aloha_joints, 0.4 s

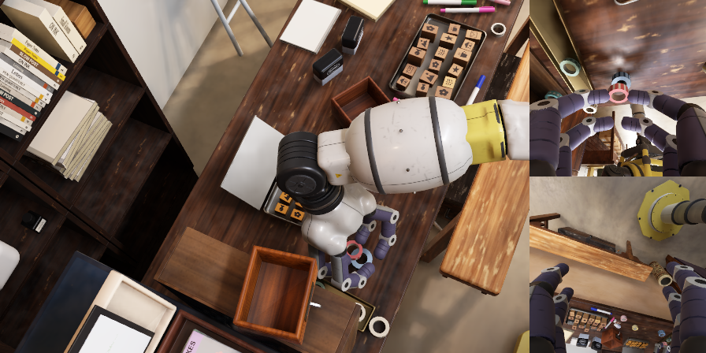R joints 119 28 -82 105 -62 93 104, 549 -60 202, 7 16 -98, -93 37 0, 202, tips 29 -117 235, 29 116 235, -29 116 235, -29 -116 235. L joints 127 -12 110 97 -140 -96 52, 477 642 76, -35 -24 -91, 58 -82 0, 31, tips 29 30 212, 29 -27 211, -29 -20 209, -29 20 209. Torso joints 426. Camera 200 794 1279, 40 0 -92, -29 -95 -12
[2.216, -0.201, 1.924, 1.690, -2.447, -1.675, 0.905, 0.15, 0.029, 0.030, 0.212, 0.029, -0.027, 0.211, -0.029, -0.020, 0.209, -0.029, 0.020, 0.209, 2.077, 0.483, -1.426, 1.828, -1.089, 1.630, 1.813, 1.00, 0.029, -0.117, 0.235, 0.029, 0.116, 0.235, -0.029, 0.116, 0.235, -0.029, -0.116, 0.235, 0.426]

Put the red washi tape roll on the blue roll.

[2.201, -0.229, 1.936, 1.746, -2.428, -1.652, 0.899, 0.08, 0.029, 0.026, 0.210, 0.029, -0.021, 0.209, -0.029, -0.020, 0.209, -0.029, 0.020, 0.209, 2.077, 0.486, -1.426, 1.833, -1.091, 1.628, 1.814, 1.00, 0.029, -0.117, 0.235, 0.029, 0.116, 0.235, -0.029, 0.116, 0.235, -0.029, -0.116, 0.235, 0.426]
